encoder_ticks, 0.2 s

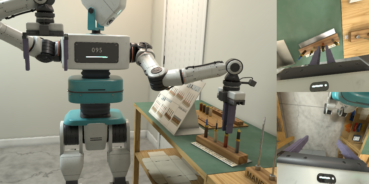R joints 125 49 -90 113 -57 105 -112, 350 -200 351, 0 0 -100, 0 100 0, 128. L joints 72 -2 69 77 -67 -105 -157, 474 514 117, 0 0 -100, 100 3 0, 21. Torso joints 389. Base. Camera 1437 -65 486, -96 20 -21, 20 98 3
3475,2602,1029,3329,1398,3244,779,128,2870,2026,2829,2919,1286,855,265,21,389,0,0,2048

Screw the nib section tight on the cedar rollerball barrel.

3475,2603,1029,3330,1397,3243,779,128,2888,2018,2853,2920,1260,873,540,21,389,0,0,2048
